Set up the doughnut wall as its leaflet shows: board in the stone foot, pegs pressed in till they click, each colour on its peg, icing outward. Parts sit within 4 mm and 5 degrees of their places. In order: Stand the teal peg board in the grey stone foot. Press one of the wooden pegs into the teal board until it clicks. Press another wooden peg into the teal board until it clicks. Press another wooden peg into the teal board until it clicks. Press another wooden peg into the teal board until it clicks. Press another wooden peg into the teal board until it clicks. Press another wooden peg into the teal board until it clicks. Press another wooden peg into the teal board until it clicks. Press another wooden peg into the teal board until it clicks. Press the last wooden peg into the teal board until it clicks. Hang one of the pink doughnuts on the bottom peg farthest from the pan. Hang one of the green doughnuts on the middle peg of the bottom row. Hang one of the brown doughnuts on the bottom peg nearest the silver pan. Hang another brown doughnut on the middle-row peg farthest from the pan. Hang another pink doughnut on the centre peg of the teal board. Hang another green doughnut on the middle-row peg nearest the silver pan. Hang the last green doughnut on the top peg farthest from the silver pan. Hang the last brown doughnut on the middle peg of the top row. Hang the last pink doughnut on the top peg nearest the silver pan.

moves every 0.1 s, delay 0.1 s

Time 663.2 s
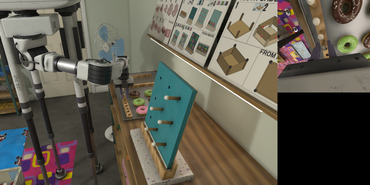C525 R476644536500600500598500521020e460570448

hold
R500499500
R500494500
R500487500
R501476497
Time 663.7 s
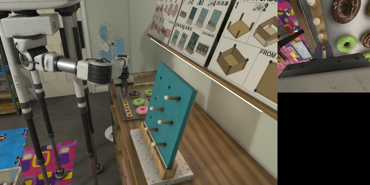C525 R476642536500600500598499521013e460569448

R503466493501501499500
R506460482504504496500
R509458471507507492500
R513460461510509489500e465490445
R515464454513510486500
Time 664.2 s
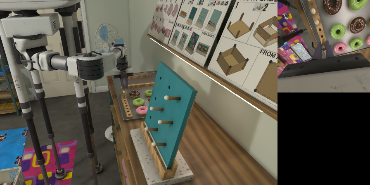C525 R479622527510599507599489513013e454560437

R517468450514511485500
R517470448514512485500
R518471447513512485500
R518472446513511485500
R518473446513511485500e432527470
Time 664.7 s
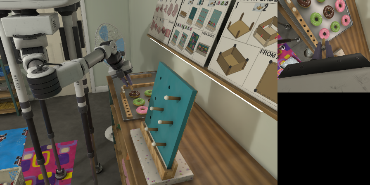C525 R487605498540588525591462487013e422562407

R519473445514512485500
R519474444514512485500
R519475443513512484500
R519475443513512484500
R519475442513512485500
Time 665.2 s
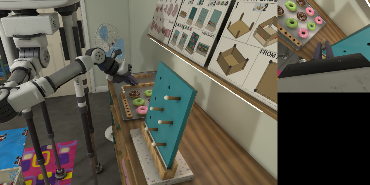C525 R496591467570564532571444457013e387578398

R520476442514512485500
R520476442514511485500
R521477442513511485500
R523479443512511486500
R524484452509509489500
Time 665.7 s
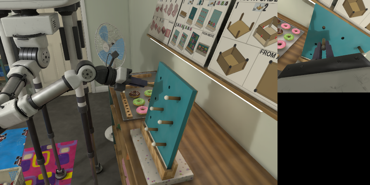C525 R507576432591531527540443428013e372596403

R524490465506506493500
R518495481
R511499494501501499500
R505500500
hold
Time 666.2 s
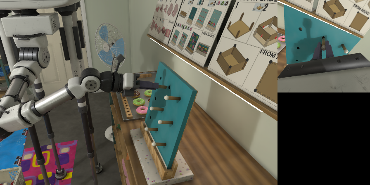C525 R515574422595523523532444423013e377597403

hold
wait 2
R502500501
R503500502
R503501502
R503501502
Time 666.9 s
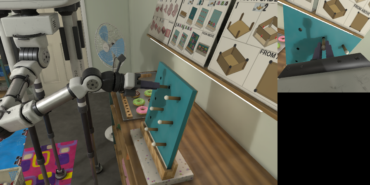C525 R516574423595523523532444423013e378597403

R504501502
R505501502
R505501502
R505501501
R505501501
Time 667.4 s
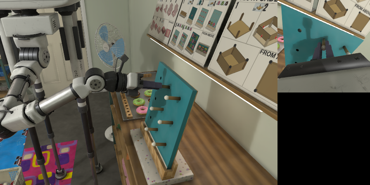C525 R518574423595523523532444423013e380597403

R505501502
R506502502
R506502502
R506502502
R507502502
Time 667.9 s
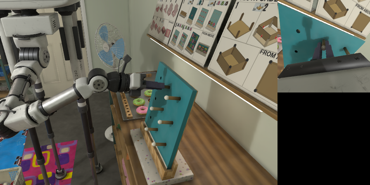C525 R520575424595523523532444423013e382597403

hold
hold
hold
hold
R500500500
hold
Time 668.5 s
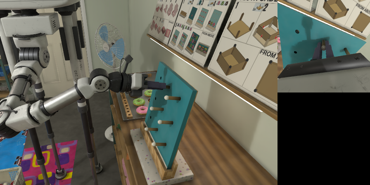C525 R522575424595523523532444423013e383597403

hold
hold
R501500500500500500514
R501500500500500500511
hold
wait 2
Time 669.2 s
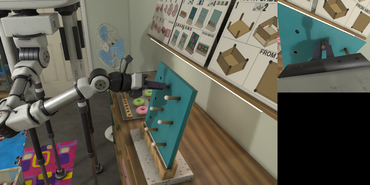C525 R522575424595523523532444423021e383597403

R500500500
R498500500
R494499499
R488498498
R478497500
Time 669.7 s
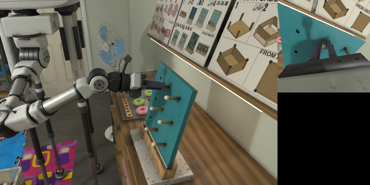C525 R520575424595523523532444423024e382597403

R471498507498498501500
R469503522496496504500
R472510538493494508500
R475515551490492511500
R478519557488490513500
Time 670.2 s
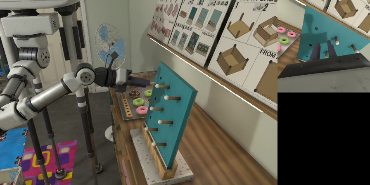C525 R506577436591533527541442430024e372596403

R480522560488489515500
R481523560487489515500
R481523560487488515500
R481523559487488515500
R481524558487489515500
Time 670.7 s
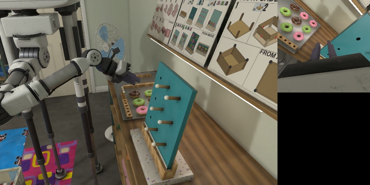C525 R496589469571562532569444455024e382581398

R481524558487489515500
R482524558487489515500
R482524557487488515500
R482525556487489515500
R482526556487489515500e569483542
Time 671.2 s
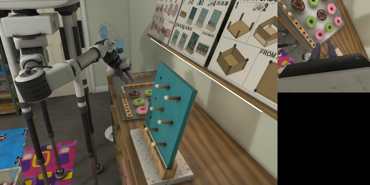C525 R487602500544586526590459484024e415563404

R483527555487489515500
R483528554487489515500
R483529552487489514500
R484532550488489513500
R486535544490490512500
